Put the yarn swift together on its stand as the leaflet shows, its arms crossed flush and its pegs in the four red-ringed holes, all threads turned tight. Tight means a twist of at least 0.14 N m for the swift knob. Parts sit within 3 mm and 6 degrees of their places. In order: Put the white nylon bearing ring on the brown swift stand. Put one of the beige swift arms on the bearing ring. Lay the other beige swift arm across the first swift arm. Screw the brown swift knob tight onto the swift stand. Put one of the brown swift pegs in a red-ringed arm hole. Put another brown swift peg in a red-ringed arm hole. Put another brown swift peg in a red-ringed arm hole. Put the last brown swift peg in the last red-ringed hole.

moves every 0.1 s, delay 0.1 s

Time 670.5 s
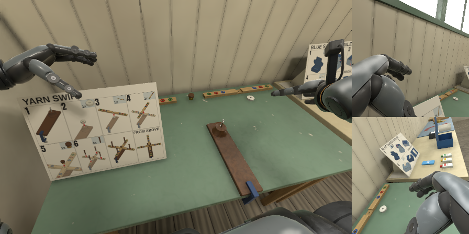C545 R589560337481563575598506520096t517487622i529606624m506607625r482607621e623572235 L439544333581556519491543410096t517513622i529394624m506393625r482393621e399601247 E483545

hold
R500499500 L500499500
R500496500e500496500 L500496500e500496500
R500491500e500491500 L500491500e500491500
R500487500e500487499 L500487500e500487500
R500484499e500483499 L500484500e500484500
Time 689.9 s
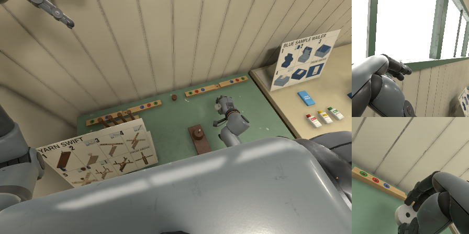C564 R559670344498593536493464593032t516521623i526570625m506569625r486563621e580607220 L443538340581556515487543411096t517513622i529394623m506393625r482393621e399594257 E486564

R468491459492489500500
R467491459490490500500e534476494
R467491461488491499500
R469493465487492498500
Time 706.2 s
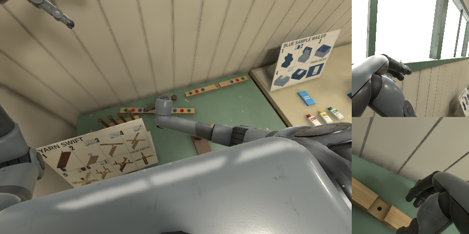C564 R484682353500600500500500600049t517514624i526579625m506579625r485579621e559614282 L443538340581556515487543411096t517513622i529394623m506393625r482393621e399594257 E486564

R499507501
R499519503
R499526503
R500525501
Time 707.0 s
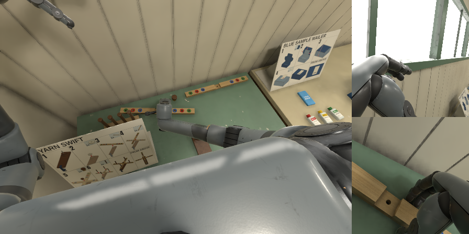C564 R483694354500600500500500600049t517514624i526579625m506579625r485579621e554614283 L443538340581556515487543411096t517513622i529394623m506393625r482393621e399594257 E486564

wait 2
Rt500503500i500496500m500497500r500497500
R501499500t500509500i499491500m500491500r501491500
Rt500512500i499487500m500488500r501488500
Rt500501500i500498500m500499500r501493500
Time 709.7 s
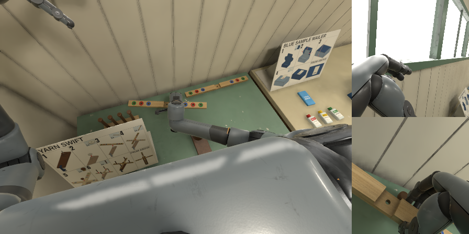C564 R504675355502598520502480598030t517523623i526570625m506570624r485569621e580611275 L443538340581556515487543411096t517513622i529394623m506393625r482393621e399594257 E486564

R548480480503495500500m500493498e552478477
R545483473501494500500e551472476
R543487468499494500500e548468475
R540490462497492500500e545463475
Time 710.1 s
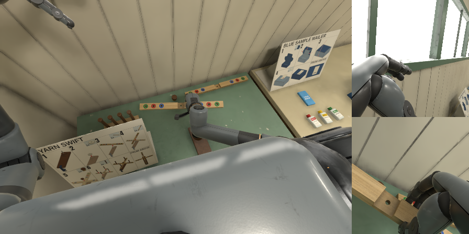C564 R524667346501597523494477597030t516523624i526569625m506570624r485569621e603599265 L443538340581556515487543411096t517513622i529394623m506393625r482393621e399594257 E486564

R535494458495490501500e540458478
R530497458492489500500e534455484
R525500458489488499500e528455491
R519502462488488499500e521460499
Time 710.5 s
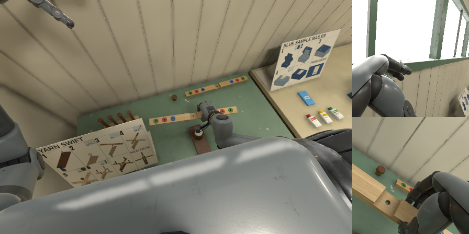C564 R538664328498599514479485597030t516523624i526569625m506570624r485569621e618581258 L443538340581556515487543411096t517513622i529394623m506393625r482393621e399594257 E486564

R513504468489490499500e514468505
R508503480492493499500e508479506
R504501491495496500500
hold
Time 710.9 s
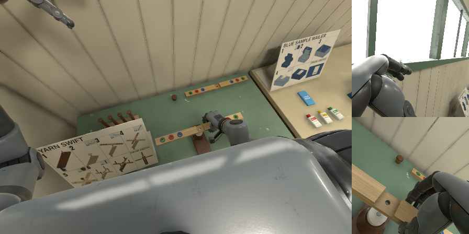C564 R544665316498600501466499594030t516523624i526569625m506570624r485569621e622571259 L443538340581556515487543411096t517513622i529394623m506393625r482393621e399594257 E486564

hold
hold
R500500500
hold
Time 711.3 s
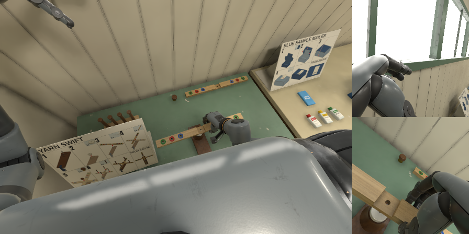C564 R544665316498600500466500594030t516523624i526569625m506570624r485569621e622571259 L443538340581556515487543411096t517513622i529394623m506393625r482393621e399594257 E486564

R499501500
R499501500
hold
hold
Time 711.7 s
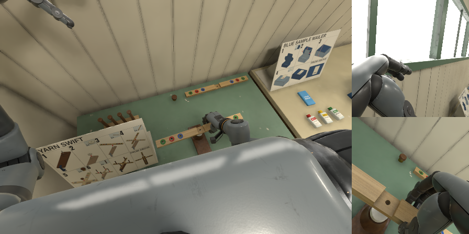C564 R544666316498600500466500594030t516523624i526569625m506570624r485569621e622571259 L443538340581556515487543411096t517513622i529394623m506393625r482393621e399594257 E486564

R501504504499501501500
R502509507499502502500
R502508506499501502500
R500505503t503528491m500492497
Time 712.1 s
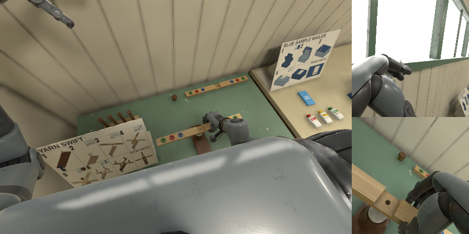C564 R544669318496600498467500594030t516523624i526569625m506570624r485569621e621573259 L443538340581556515487543411096t517513622i529394623m506393625r482393621e399594257 E486564

R500504501
R500504500
R500506501500500501500t503530490
R500507502
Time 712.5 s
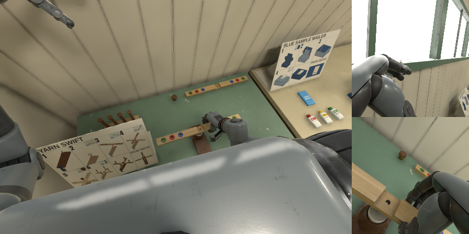C564 R544671318496600498467500594030t516523623i526569625m506569624r485569621e620575259 L443538340581556515487543411096t517513622i529394623m506393625r482393621e399594257 E486564

R501506502t504530490i499483495
R502505502
R502504501
R502503500
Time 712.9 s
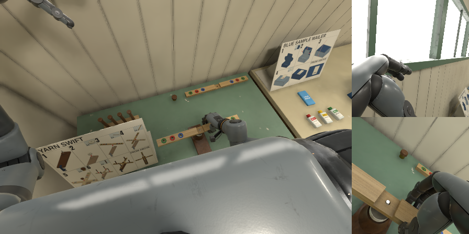C564 R544673319495600498467500594030t516522623i526569625m506569624r485569621e620577259 L443538340581556515487543411096t517513622i529394623m506393625r482393621e399594257 E486564

R502502500
R502502500
hold
R500500501
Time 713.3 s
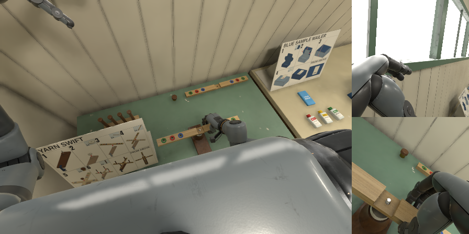C564 R545674318495600498467500594030t517523623i526569625m506569624r485569621e620577258 L443538340581556515487543411096t517513622i529394623m506393625r482393621e399594257 E486564

hold
hold
hold
R500505501
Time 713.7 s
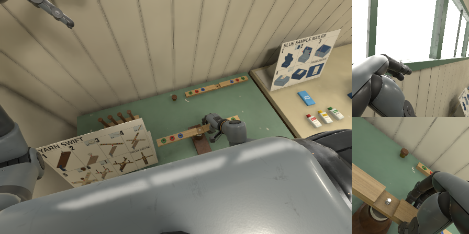C564 R544674318495600498467500594030t517523624i526569625m506569624r485569621e619577258 L443538340581556515487543411096t517513622i529394623m506393625r482393621e399594257 E486564

R499511501
R499511500500501499500
R500506500
R500502500
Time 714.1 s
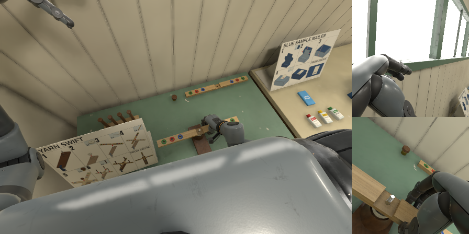C564 R544678318496600498467501595030t517522623i526569625m506569624r485569621e618581258 L443538340581556515487543411096t517513622i529394623m506393625r482393621e399594257 E486564

hold
hold
R500501501
R500502501500500500500t502523494i499488497m500494498r500497499
Rt501508498i500496499m500498499r500499500
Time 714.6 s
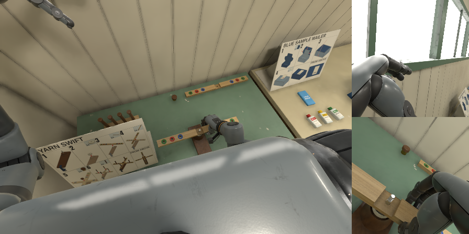C564 R544678318496600498467501595030t516522624i526569625m506569624r485569621e618581258 L443538340581556515487543411096t517513622i529394623m506393625r482393621e399594257 E486564

R500501500t500499500i500501500m500501500r500501500
Rt500499500i500501500m500501500r500501500
R500501500t500499500i500502500m500502500r500502500
Rt500499500i500502500m500503500r500503500
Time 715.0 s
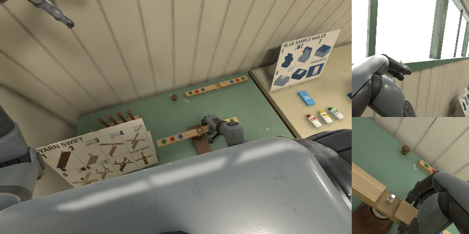C564 R544678318496600498467501595035t516520624i526571625m506571624r485571621e618581257 L443538340581556515487543411096t517513622i529394623m506393625r482393621e399594257 E486564

Rt500495500i501505500m500506500r499506500
Rt501493500i501507500m500507501r499507500
Rt501495500
R500499500t500498500r500503500
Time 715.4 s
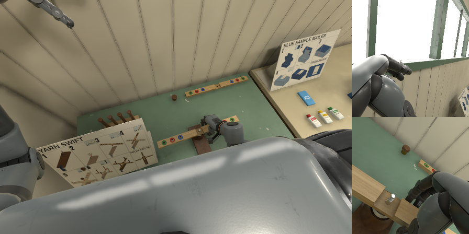C564 R544678318496600498468501595048t517514624i526578625m506578625r485578621e618581258 L443538340581556515487543411096t517513622i529394623m506393625r482393621e399594257 E486564

hold
Rt500501500
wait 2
R500486500
R501472501501500500500e510478505
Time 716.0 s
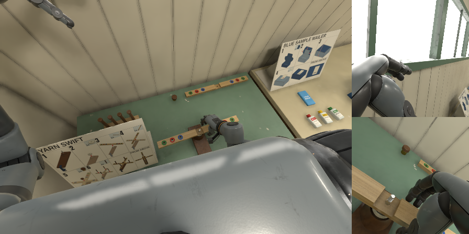C564 R544678318496600498468501595048t517514624i526578625m506579625r485579621e618579258 L443538340581556515487543411096t517513622i529394623m506393625r482393621e399594257 E486564

R502466507505500500500e509477504
R503468517510500499500
R505475531514500499500
R506485542515500499500
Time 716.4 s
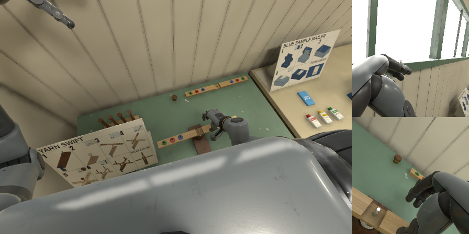C564 R545664324497600508467491594048t517514624i526578625m506579625r485579621e621573258 L443538340581556515487543411096t517513622i529394623m506393625r482393621e399594257 E486564

R507493549513500499500e494513508
R508497552510500499500
R509502552506500499500
R509504552504500499500
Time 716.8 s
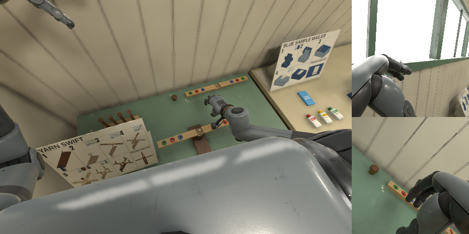C564 R548661346498597525467476591048t517514624i526578625m506579625r485579621e618579263 L443538340581556515487543411096t517513622i529394623m506393625r482393621e399594257 E486564

R509506551
R510509551e486511528
R511513550500500499500e485509531
R511515550498500499500
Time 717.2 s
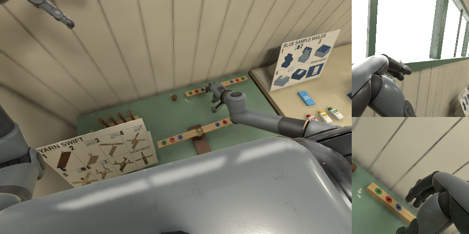C564 R553665368499596527467474591048t517514624i526578625m506579625r485579621e612584275 L443538340581556515487543411096t517513622i529394623m506393625r482393621e399594257 E486564

R511518549494500500500
R510520547491501500500
R510523543489501499500
R509525537487500499500
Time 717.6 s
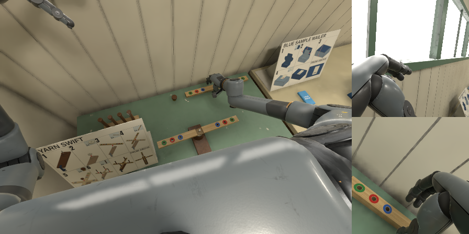C564 R557673388499598518467483593048t517514624i526578625m506579625r485579621e601583294 L443538340581556515487543411096t517513622i529394623m506393625r482393621e399594257 E486564

R509523528487501500500
R508517520489501499500
R506509511494501499500
R503501504498501499500
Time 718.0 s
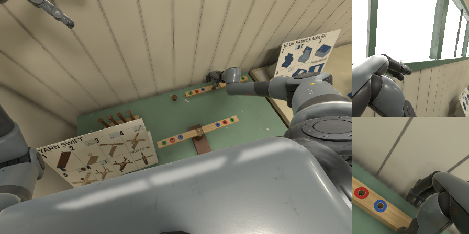C564 R560682399500600501468499595048t517514624i526578625m506579625r485579621e588576311 L443538340581556515487543411096t517513622i529394623m506393625r482393621e399594256 E486564

hold
hold
hold
hold
